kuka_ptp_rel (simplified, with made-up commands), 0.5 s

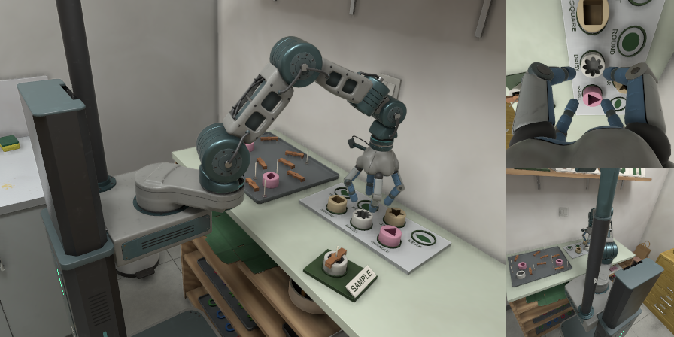R joints 51 -32 31 93 0 56 23, 564 -272 117, 1 -1 -100, 73 -68 1, 71, tips 0 -45 157, 44 0 157, 0 45 158, -44 0 157. Torso joints 590. Base. Camera -273 -868 713, 51 72 -47, 82 -57 3

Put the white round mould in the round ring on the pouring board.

PTP_REL {A1 -6.19, A2 -7.50, A3 -9.24, A4 14.53, A5 -0.34, A6 -5.06, A7 10.83}
GRIP(71.0)
